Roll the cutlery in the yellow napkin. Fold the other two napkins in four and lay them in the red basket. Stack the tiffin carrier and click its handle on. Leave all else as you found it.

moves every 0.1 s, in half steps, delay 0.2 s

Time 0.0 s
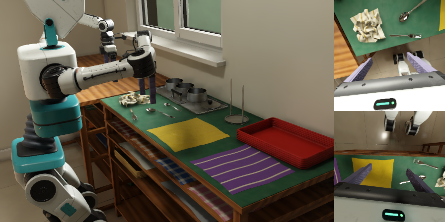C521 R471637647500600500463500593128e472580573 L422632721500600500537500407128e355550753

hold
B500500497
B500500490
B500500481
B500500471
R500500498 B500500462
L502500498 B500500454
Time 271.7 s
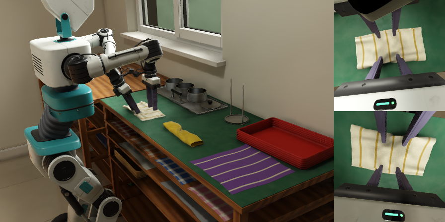C521 R472677723500600500454500589048e478584653 L451675712537591520546500411049e411587768

hold
hold
hold
hold
R500502500 L502502500
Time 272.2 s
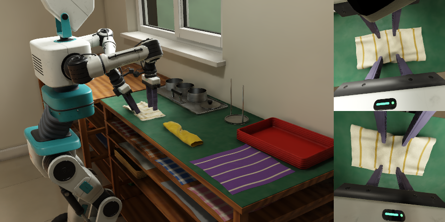C521 R472677723500600500454500589049e478584653 L451675712537591520546500411049e411587768

R500504500 L502504500
R500508500 L502506500
R500510500 L502508500
L502508502
R500508500 L502510502
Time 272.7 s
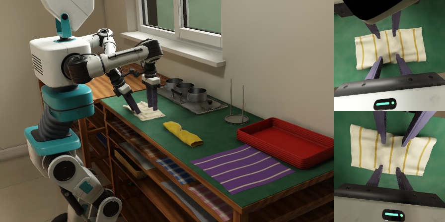C521 R472677723500600500454500589049e478585653 L451676712538591520546500411049e411588768

hold
L502508500
R500508500500500500493 L502508500500498500493
hold
hold
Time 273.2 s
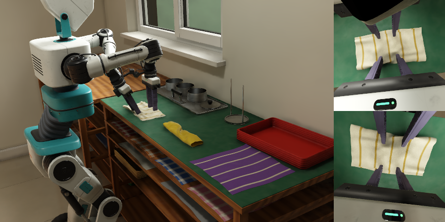C521 R472677723500600500454500589049e478585653 L451676712538590520546500411049e411588768

R500508500500500500504
R500506500500500500510 L500508502
hold
R500508500500500502493 L500508502500500502493
R500508500500500502490
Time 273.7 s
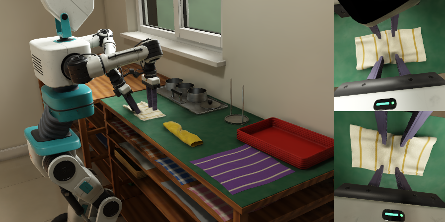C521 R472677723501600500454500589042e478585653 L451676712538590520547500412043e412588768

R500508498500500500490
R500508498500500500490
R500508498500500500490
R502508498500500500493
hold
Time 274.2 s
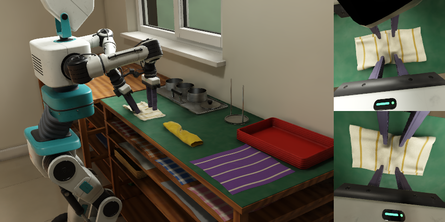C521 R472677723500600500454500589043e478585653 L451676712538590520547500412036e412588768

hold
R500510500
L500510502
R500510500500500500493 L500510502500500500494
L500508502
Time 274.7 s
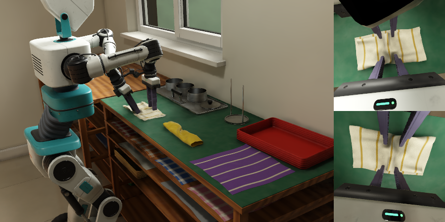C521 R472677723501600500454500589036e478585653 L451676712538590520547500412036e412588768

hold
hold
hold
R500508498
R500508498500500502494 L500510500500500502493
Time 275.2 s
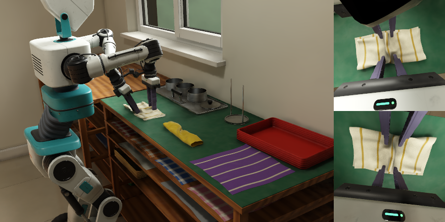C521 R472677723501600500454500589030e478585653 L451676712538590520547500412030e412588768

R500510500
L500508502
hold
hold
R500508500
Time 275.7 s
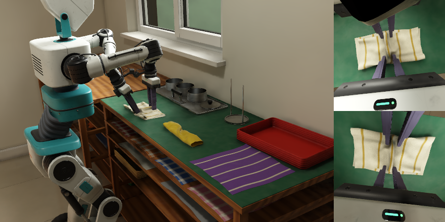C521 R472677723500600500454500589024e478585653 L451676712538590520547500412024e412588768

R500508500500498500492 L500508502500500502493
hold
R500508498500500500500
L500508502500500500504
hold
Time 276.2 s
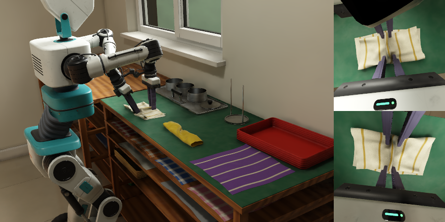C521 R472677723500600500454500589017e478585653 L451676712538590520547500412024e412588768

hold
R500508500500500500495 L500508502500500502493
hold
R500508500500500500495
L500508502500500500504
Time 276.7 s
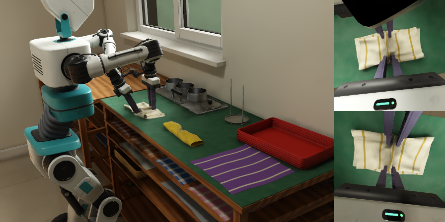C521 R472677723501600501454500589017e478585652 L451676712538590520547500411018e411588768

hold
hold
R500510500500500502495 L500508502500500502495
hold
R500508498500500500495
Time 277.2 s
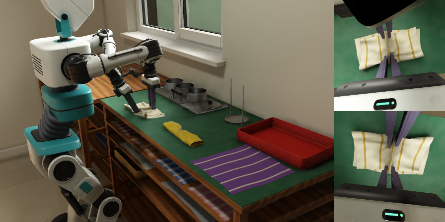C521 R472677723501600501454500589013e478585652 L451676712538590520546500411012e411588768

hold
R500508500
hold
R500508500498498500495 L498508502
hold
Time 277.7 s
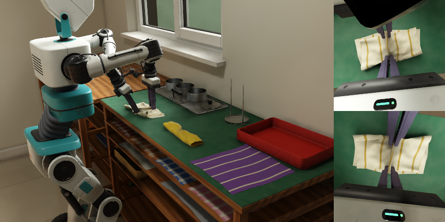C521 R472677723500600501454500589011e478585652 L452676712538590520546500411006e411588768

R500510500500500500500
hold
R500508498
hold
hold
